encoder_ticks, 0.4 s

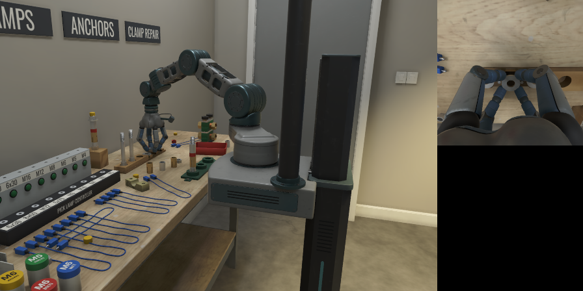R joints 63 -42 55 66 1 59 -67, 598 -334 37, 0 0 -100, 71 70 -1, 32, tips 0 -24 157, 27 0 157, 0 27 157, -25 0 157. Torso joints 585. Base. Camera -147 1024 452, 29 -92 -26, -95 -31 1
2769,1571,2675,2801,2055,2717,1289,32,0,-24,157,27,0,157,0,27,157,-25,0,157,585,0,0,2048

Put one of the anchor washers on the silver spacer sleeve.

2830,1479,2507,2953,2055,2733,1320,18,0,-17,154,14,0,152,0,13,152,-14,0,152,585,0,0,2048
